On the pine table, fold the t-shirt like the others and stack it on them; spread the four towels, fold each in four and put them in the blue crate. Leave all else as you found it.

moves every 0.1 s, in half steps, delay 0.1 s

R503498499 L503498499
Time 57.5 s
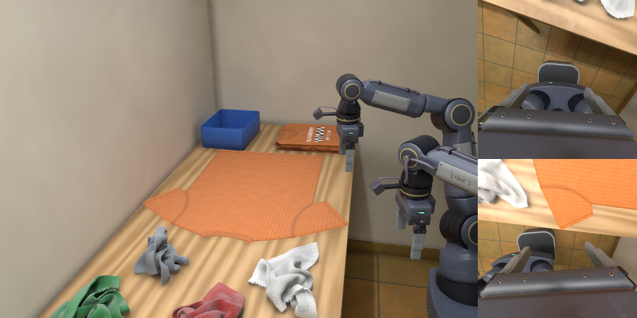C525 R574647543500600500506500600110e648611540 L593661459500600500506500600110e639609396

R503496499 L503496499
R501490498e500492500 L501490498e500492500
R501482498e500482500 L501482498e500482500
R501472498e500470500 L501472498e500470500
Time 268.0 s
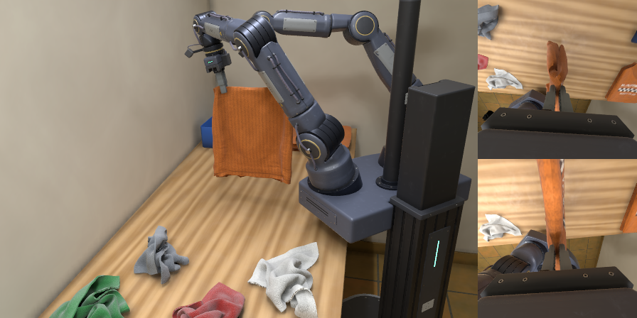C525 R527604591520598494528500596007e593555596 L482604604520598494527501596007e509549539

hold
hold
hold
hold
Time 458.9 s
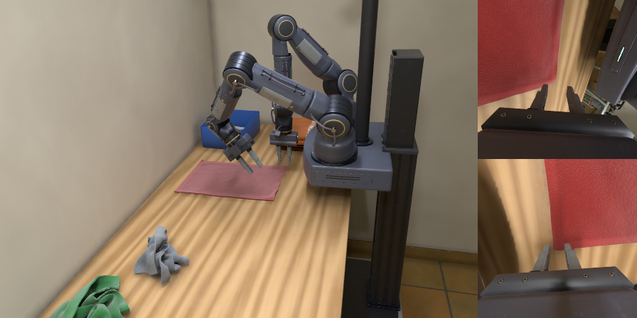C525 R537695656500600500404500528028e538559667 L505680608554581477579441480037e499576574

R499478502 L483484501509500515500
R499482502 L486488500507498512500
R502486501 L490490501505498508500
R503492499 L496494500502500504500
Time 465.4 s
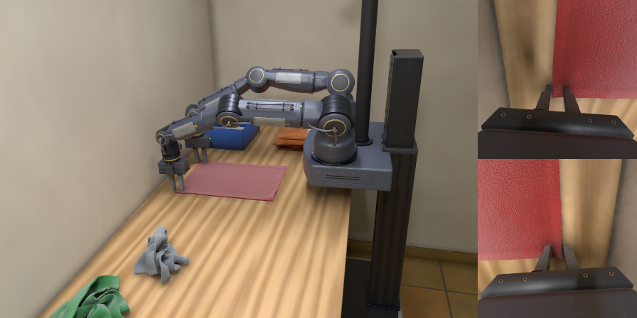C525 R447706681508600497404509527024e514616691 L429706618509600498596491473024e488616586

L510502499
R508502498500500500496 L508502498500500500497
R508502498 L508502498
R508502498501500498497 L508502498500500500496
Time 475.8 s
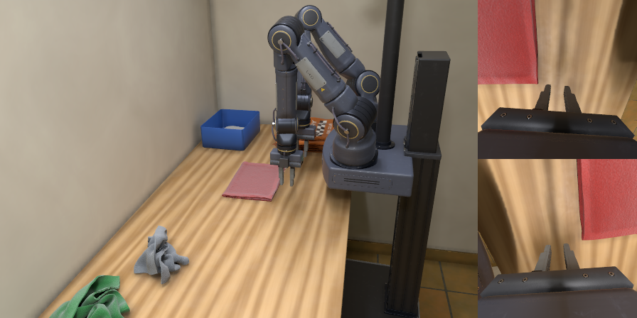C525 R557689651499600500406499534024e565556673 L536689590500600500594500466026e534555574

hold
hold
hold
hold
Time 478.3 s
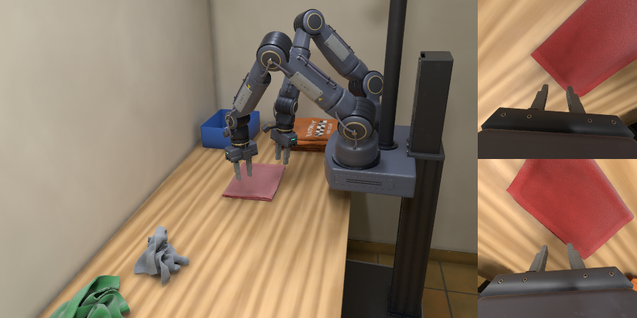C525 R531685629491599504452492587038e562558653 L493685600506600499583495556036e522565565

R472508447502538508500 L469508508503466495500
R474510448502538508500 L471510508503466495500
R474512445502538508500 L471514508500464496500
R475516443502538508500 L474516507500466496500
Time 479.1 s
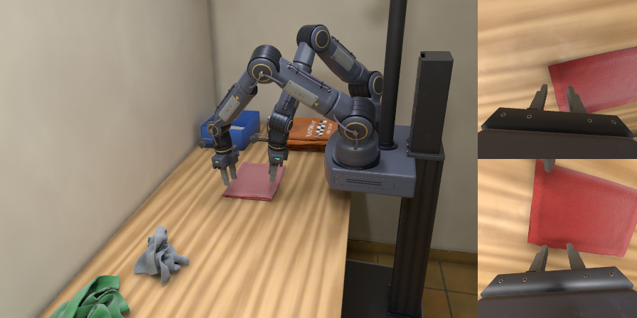C525 R519691605484598514506487599038e562570623 L481691603513599507546488588039e515576567

R486520448501528506500 L491518503500472496500
R489514462501520506500 L496512502501480498500
R491510473500514504500 L499510502501486498500
R497504486501508503500
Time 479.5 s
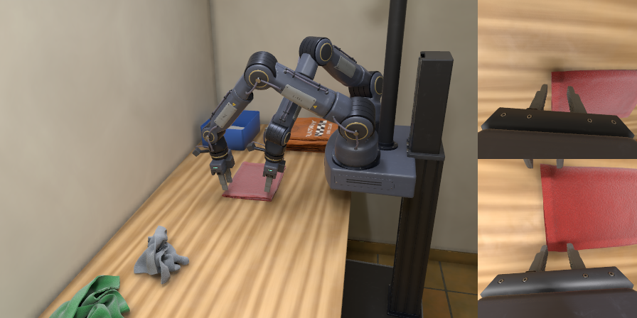C525 R516695595484597519525486596038e562577614 L478695603514598510529486595039e513579568

L502500501500498500500
hold
L502498501
hold
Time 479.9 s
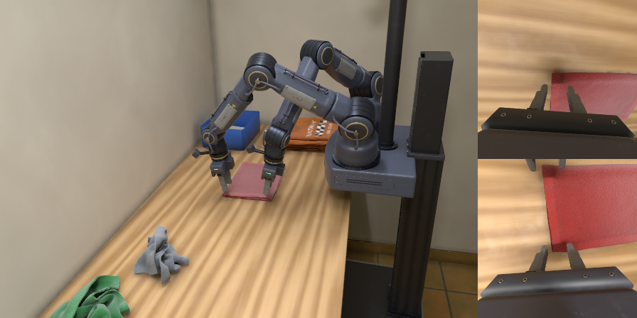C525 R515696594484597519527486595038e563577614 L478696603514598511527486595039e513579568

hold
hold
R502496504
hold
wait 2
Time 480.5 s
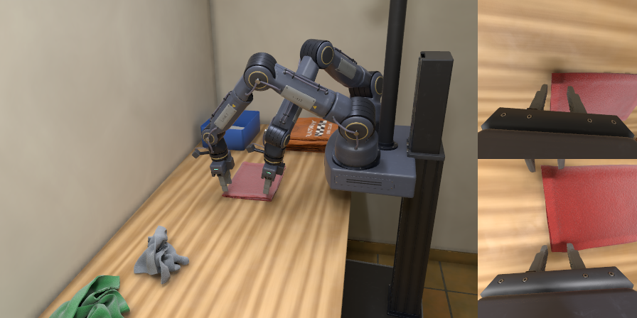C525 R515695594484597519527486595038e563577614 L478696603514598511527486595039e513579568

R502506501e490508505 L502504501
R501512503e488512504 L500512500
R500522504 L499522502
R500528504 L499528502
R502534504 L502534501
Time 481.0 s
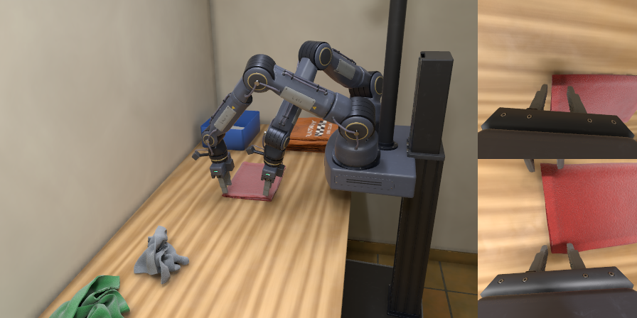C525 R515699594484597519527486595038e561580614 L478699603514598511527486595039e511582569

R502532501 L502532501
R502524501 L502524501
R502514501 L502514501
R502506501
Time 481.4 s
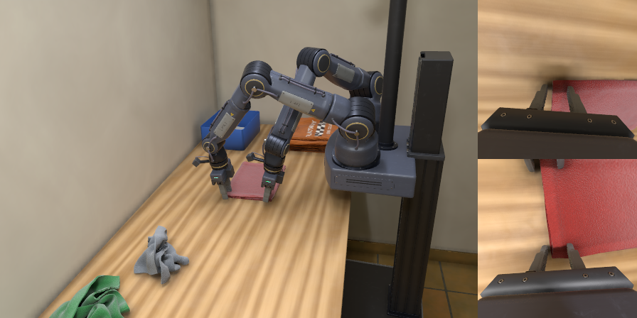C525 R515705595484597519527486595038e559584612 L478705603514598511527486595039e510586569

hold
hold
R502504501500500500497 L502504501500500500496
hold
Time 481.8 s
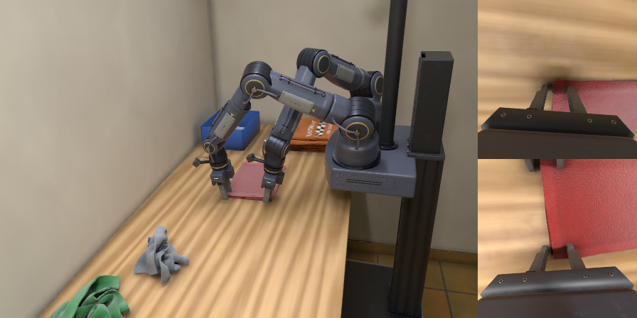C525 R515705595484597519527486595038e559584612 L478705603514599510527486595039e510586570

hold
hold
hold
hold
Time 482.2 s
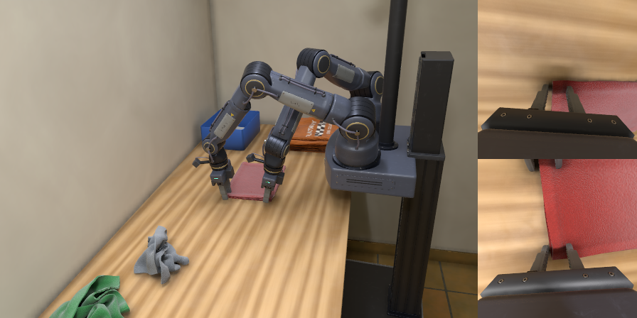C525 R515705594484597519527486595035e559584612 L478705603514599510527487595036e510586570

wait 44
R502502504500500500496 L504504505503500499496
L505504508
R503502507503500499492 L505504508506502499493
R505502508506500499500 L506504509
R504502505506500499497 L505502508506500499496
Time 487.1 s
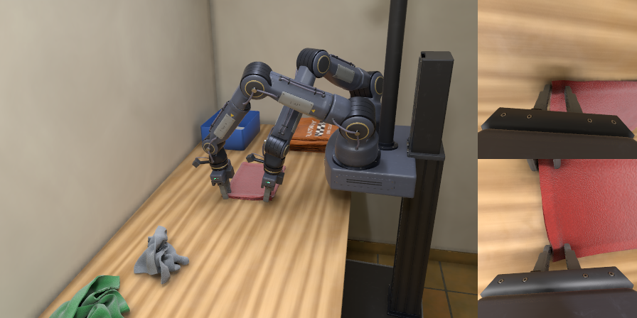C525 R515705595484597521527484595027e559584612 L478705603514598512527485595029e509586569

R504502505
R503502507503500499497 L505504508506500499496
R505502508506500499500 L505504510506500499500
R505502508506500499497 L505502508507500497496
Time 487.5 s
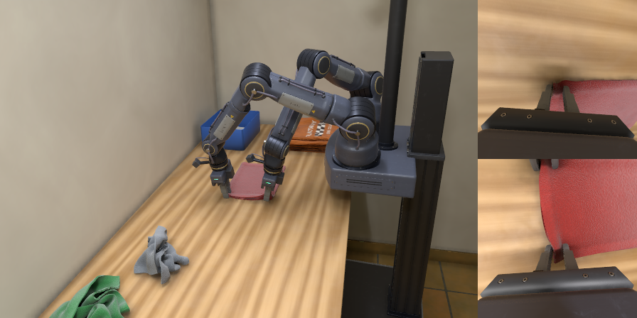C525 R515705596485596523527481594022e560585611 L478705604515598515527482595022e509586567

R506502506506500499500 L506504509507500497500
R503502507507500497496 L505502508508500498497
R505502508507500497500 L505504508508500498500
R504502505507500497497 L505502508508500498495
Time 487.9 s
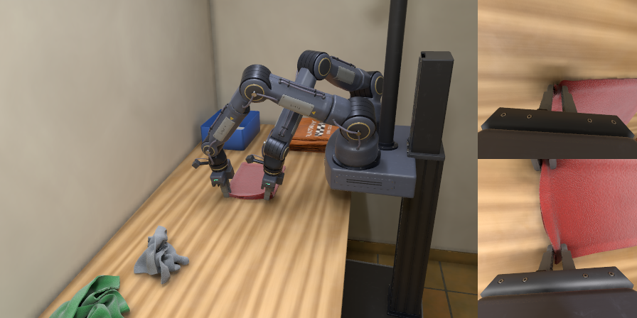C525 R515705597486595527527477594015e560586610 L478705605516597519526477594016e509588564

R504502505506500499500
R504502505503500499494 L506502509503500499494
R505500508502500501494 L505502508503500499494
L504502505
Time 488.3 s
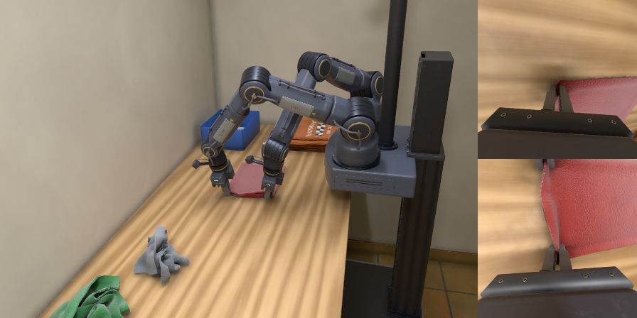C525 R516705598487594530527474593007e560586610 L478705606517596522526474593007e508588563

R504500505 L504502505
R504500505
hold
hold
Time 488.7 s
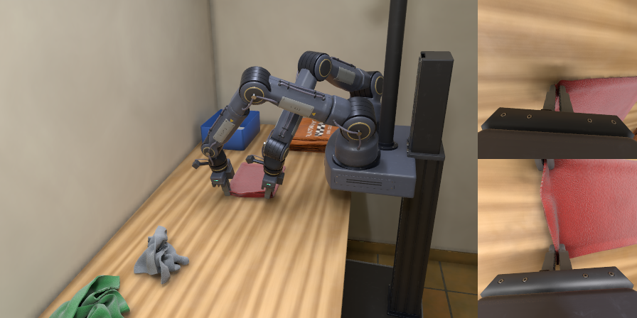C525 R516705598486594530527474593007e560586610 L479705607517596522526474593007e508588563

hold
R506490506 L506490506
R505478510498500499500 L507476512497500501500
R506464516497500501500 L509462520
R509454520494500501500 L509452527496500502500
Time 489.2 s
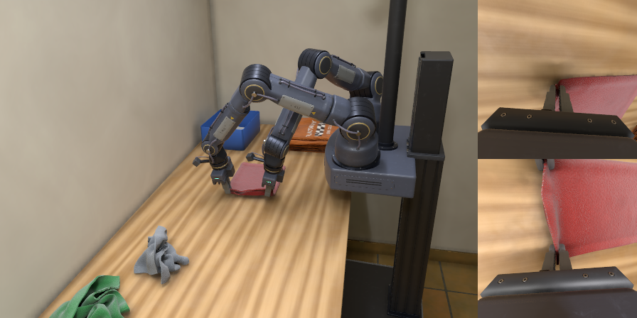C525 R516701600487595529527475593007e561582612 L479701609517596521526475593007e510585565

R510448525493500503500 L509446530493500503500
R510446533489500502500 L511446535489500502500
R512448541489500502500 L512448541486500503500
R514450545486500503500 L514450545485500505500
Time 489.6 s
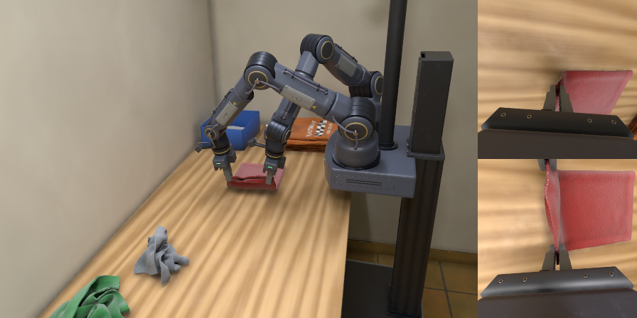C525 R518690606485596523527482595007e564570620 L481691616515598515527482595007e514577572

R516454549485500505500 L515452547485500505500
R517460551485500505500 L517460551485500505500
R516466556483500504500 L518466554482500505500
R515470557482500505500 L518470557481500504500
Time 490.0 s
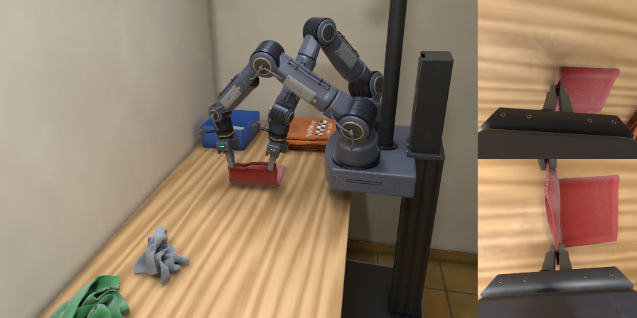C525 R521682616482598512527493596007e567559632 L484682626512599504527493596007e520571584

R519476560481502504500 L518476561480500506500
R519484560481500504500 L519484560481500507500
R518496561481500504500 L519496560481500507500
R518508561481500507500 L518508561481500504500
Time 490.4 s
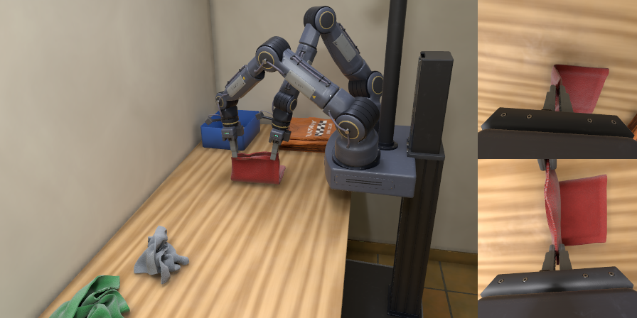C525 R524679629478598499527507596007e569552648 L488679638508599490527507596007e525572598

R519518560481500507500 L519520560480500506500
R518526557481500504500 L518526557481500507500
R516532553482500505500 L516530553482500505500
R515536550482500505500 L515536550483500504500
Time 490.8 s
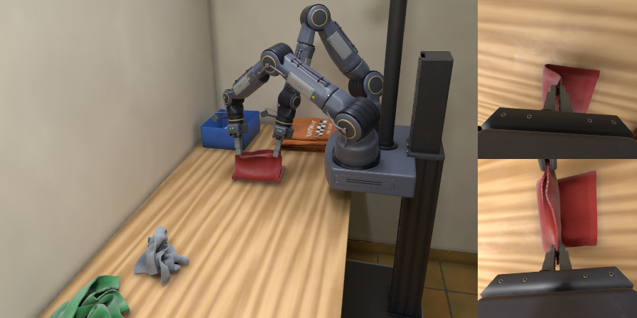C525 R527684641474596486527521594007e566554662 L491684650504597476527522594006e529582614

R516542546485500505500 L515542547485500505500
R514544545485502505500 L515546543487500506500
R512542536488500504500 L512544536488500504500
R510538528489500502500 L510538528491500503490
